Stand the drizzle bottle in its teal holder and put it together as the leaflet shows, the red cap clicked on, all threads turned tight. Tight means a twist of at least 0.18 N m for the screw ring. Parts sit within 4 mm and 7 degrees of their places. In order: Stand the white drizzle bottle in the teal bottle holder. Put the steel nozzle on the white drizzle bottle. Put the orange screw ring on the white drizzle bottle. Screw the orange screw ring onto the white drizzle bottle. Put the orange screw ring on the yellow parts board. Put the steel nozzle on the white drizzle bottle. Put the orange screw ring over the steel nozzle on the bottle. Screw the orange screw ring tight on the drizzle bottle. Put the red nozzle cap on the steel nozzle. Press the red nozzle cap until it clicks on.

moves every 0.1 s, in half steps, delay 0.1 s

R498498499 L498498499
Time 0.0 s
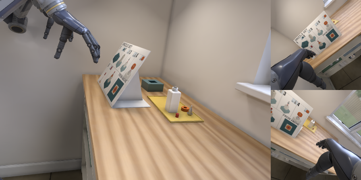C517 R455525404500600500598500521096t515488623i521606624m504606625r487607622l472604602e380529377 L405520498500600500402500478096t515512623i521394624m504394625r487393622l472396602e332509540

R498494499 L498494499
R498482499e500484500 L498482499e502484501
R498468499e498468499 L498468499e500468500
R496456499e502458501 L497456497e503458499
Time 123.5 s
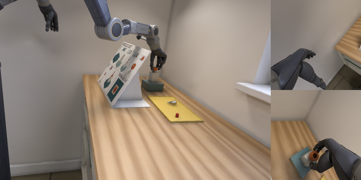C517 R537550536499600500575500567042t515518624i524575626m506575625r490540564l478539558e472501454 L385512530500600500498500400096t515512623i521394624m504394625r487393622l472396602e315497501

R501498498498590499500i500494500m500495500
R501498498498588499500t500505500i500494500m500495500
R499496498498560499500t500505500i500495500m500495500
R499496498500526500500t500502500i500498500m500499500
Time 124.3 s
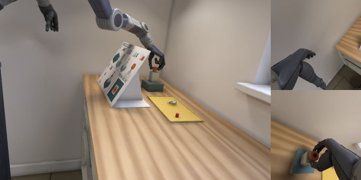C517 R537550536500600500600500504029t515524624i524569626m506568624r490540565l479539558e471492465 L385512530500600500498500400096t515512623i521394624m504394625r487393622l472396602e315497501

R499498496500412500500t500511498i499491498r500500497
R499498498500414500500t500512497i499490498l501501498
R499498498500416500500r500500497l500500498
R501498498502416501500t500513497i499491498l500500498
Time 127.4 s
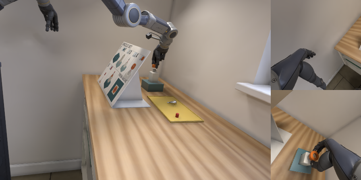C517 R537546536500600500487500599029t515524624i524569626m506567625r490543556l478542551e489486457 L385512530500600500498500400096t515512623i521394624m504394625r487393622l472396602e315497501

R524472463500504500500
R539494444500508500500
R549516430500512500500
R553528425500516500500
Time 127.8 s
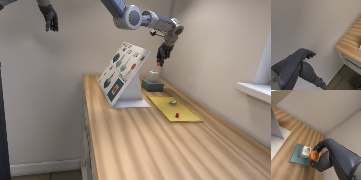C517 R544542527500600500491500600029t515524624i524569626m506567625r490543556l478542551e491488453 L385512530500600500498500400096t515512623i521394624m504394625r487393622l472396602e315497501

R555534425500520500500
R555534425500520500500
R549534422500520500500
R544534418500520500500
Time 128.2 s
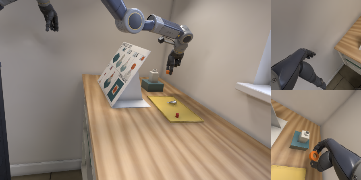C517 R557550510500600500506500600029t515524624i524569626m506567625r490543556l478542551e493491445 L385512530500600500498500400096t515512623i521394624m504394625r487393622l472396602e315497501

R539534415500520500500
R529536413500520500500
R519534410501520498500
R512534408499520498500
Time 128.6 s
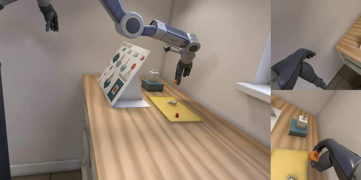C517 R565558491499600501521500598029t515524624i524569626m506567625r490543556l478542551e493495437 L385512530500600500498500400096t515512623i521394624m504394625r487393622l472396602e315497501

R508534407498520499500
R507534409500518500500
R506532413500518500500
R505532419500518500500
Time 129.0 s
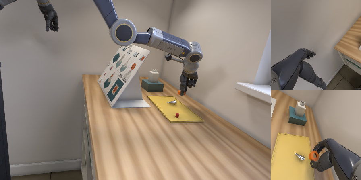C517 R567566471500600501535500593029t515524624i524569626m506567625r490543556l478542551e488502429 L385512530500600500498500400096t515512623i521394624m504394625r487393622l472396602e315497501

R504530431500514500500
R504528445498508499500
R501526463498504499500
R499524479
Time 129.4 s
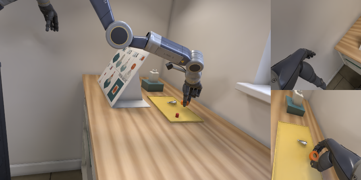C517 R568573457500600500544500590029t515524624i524569626m506567625r490543556l478542551e486504424 L385512530500600500498500400096t515512623i521394624m504394625r487393622l472396602e315497501

R500520492
R499516498
R499514498
R499510498
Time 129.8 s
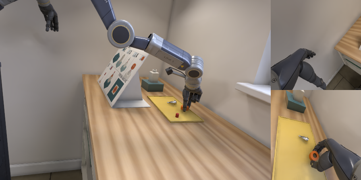C517 R569579455500600500544500590029t515524624i524569626m506567625r490543556l478542551e488503423 L385512530500600500498500400096t515512623i521394624m504394625r487393622l472396602e315497501

R498506499
R498506499
hold
Rt502511498i499493498m500498500
